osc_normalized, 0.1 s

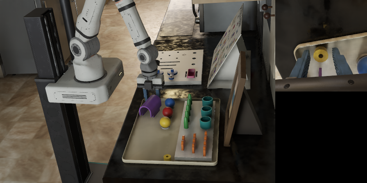R 406 -145 20, 0 0 -100, 100 -2 0, 41. Base. Camera 871 -1665 939, -29 83 -48, 96 27 -11

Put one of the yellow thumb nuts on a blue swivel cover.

[0.000, 0.000, 0.000, 0.000, 0.000, 0.000, 0.98, 0.000, 0.000, 0.000]
